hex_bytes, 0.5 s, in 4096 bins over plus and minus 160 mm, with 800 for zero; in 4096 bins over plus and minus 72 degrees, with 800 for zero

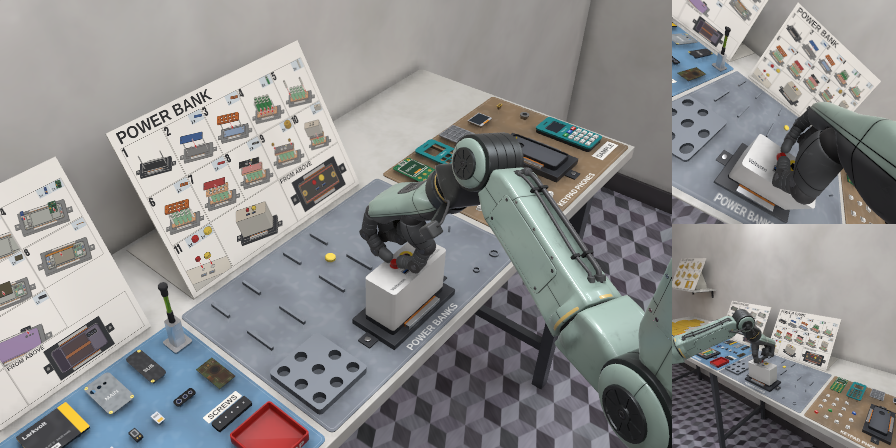R 69 741 806, 0 100 0, -74 0 67, 0, tips 22 41 129, 25 68 131, 8 54 76, -14 51 68. Base. Camera 1665, -2 64 77, 100 3 0

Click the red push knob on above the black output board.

8027FD884800800800FF680E7FE80B7FC7FE7FB80080080080080C7F4800800800
